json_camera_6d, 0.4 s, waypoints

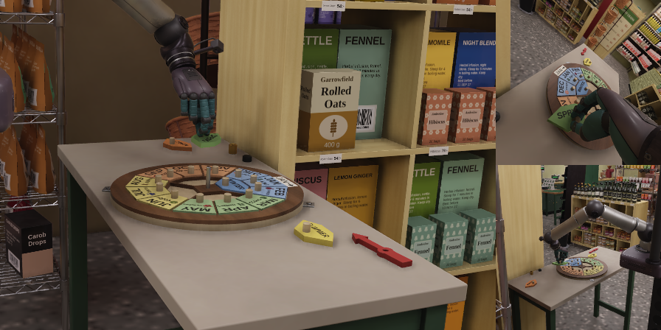R -101 -78 1574, 1 97 25, 49 22 -84, 5, tips 16 36 124, 23 54 125, 6 58 125, -10 40 61, -21 40 55. Base. Camera 437, 5 -96 -26
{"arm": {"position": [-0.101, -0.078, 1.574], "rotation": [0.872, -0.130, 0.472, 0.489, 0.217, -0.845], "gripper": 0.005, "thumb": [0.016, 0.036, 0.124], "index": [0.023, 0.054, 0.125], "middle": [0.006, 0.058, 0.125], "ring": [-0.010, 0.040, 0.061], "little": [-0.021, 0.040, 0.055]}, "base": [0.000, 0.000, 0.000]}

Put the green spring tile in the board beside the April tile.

{"arm": {"position": [-0.075, -0.043, 1.444], "rotation": [0.999, -0.032, -0.042, -0.036, 0.176, -0.984], "gripper": 0.000, "thumb": [0.016, 0.046, 0.121], "index": [0.023, 0.049, 0.123], "middle": [0.006, 0.052, 0.122], "ring": [-0.010, 0.042, 0.057], "little": [-0.021, 0.040, 0.052]}, "base": [0.000, 0.000, 0.000]}
